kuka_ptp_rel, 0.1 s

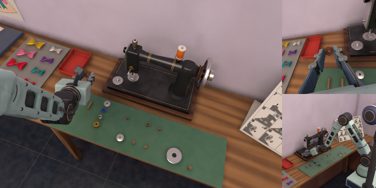R joints -9 34 1 125 -5 -36 5, 640 130 134, 81 21 -54, 22 -97 -5, 26. Torso joints 378. Base. Camera 244 -183 750, 53 12 -84, 31 -95 6

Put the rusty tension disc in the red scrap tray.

PTP_REL {A1 -1.42, A2 0.51, A3 0.19, A4 -4.41, A5 0.70, A6 7.93, A7 0.15}
GRIP(0.0)
